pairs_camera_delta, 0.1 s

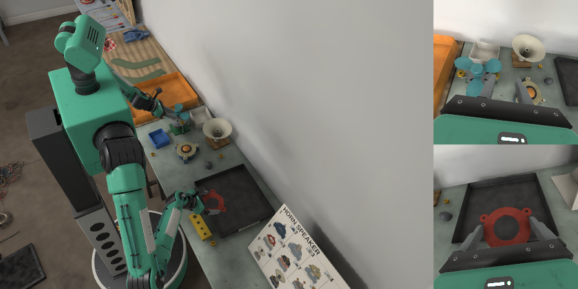R -25 265 1472, 67 15 72, 48 65 -58, 105. L -238 -164 1737, 71 27 65, 35 66 -66, 44. Base. Camera 2183, 0 -67 -75

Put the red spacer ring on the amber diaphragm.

R: position x=-17 y=-29 z=+23 rotation rx=+0.4 ry=-7.0 rz=-7.5 grip=-10 | L: position x=+0 y=+0 z=+0 | base forward=+0 left=+0 turn_left=+0.0
